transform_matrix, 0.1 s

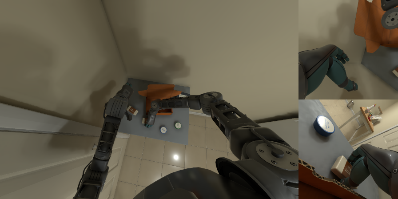R 351 -80 19, 17 29 -94, -86 50 0, 45, tips 15 13 124, 21 72 125, 4 73 125, -13 74 121. L 513 10 355, 48 30 -82, -53 85 0, 73, tips 15 -3 125, 21 -91 125, 4 -91 125, -12 -92 122. Base. Head -24 68. Camera 212 -24 912, 34 -15 -93, -41 -91 0
right matrix: -0.474 -0.863 0.173 0.351 -0.813 0.504 0.290 -0.080 -0.338 -0.004 -0.941 0.019; gripper: 0.045; thumb: 0.015 0.013 0.124; index: 0.021 0.072 0.125; middle: 0.004 0.073 0.125; ring: -0.013 0.074 0.121
left matrix: -0.697 -0.533 0.480 0.513 -0.439 0.846 0.302 0.010 -0.567 -0.001 -0.824 0.355; gripper: 0.073; thumb: 0.015 -0.003 0.125; index: 0.021 -0.091 0.125; middle: 0.004 -0.091 0.125; ring: -0.012 -0.092 0.122
base: 0.000 0.000 0.000
head: -0.425 1.186

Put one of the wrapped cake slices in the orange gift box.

right matrix: -0.522 -0.831 0.192 0.348 -0.783 0.556 0.279 -0.084 -0.339 -0.004 -0.941 0.053; gripper: 0.030; thumb: 0.015 0.022 0.124; index: 0.021 0.066 0.124; middle: 0.005 0.069 0.124; ring: -0.012 0.073 0.121
left matrix: -0.678 -0.512 0.527 0.505 -0.429 0.858 0.282 0.009 -0.596 -0.035 -0.802 0.315; index: 0.021 -0.090 0.125; ring: -0.012 -0.091 0.122
